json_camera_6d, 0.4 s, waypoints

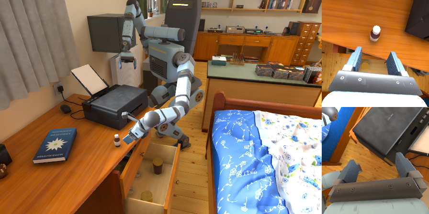R -239 -295 1376, 15 95 -27, -94 5 -34, 94. L -157 147 955, -67 53 52, 28 -48 83, 64. Camera 1102, 1 -87 -50
{"right": {"position": [-0.239, -0.295, 1.376], "rotation": [0.312, -0.305, -0.900, -0.939, 0.047, -0.342], "gripper": 0.094}, "left": {"position": [-0.157, 0.147, 0.955], "rotation": [-0.688, -0.705, -0.175, 0.276, -0.477, 0.834], "gripper": 0.064}}

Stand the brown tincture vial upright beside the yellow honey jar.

{"right": {"position": [-0.239, -0.295, 1.376], "rotation": [0.312, -0.306, -0.900, -0.939, 0.047, -0.342], "gripper": 0.094}, "left": {"position": [-0.183, 0.115, 0.944], "rotation": [-0.718, -0.664, -0.209, 0.205, -0.489, 0.848], "gripper": 0.064}}
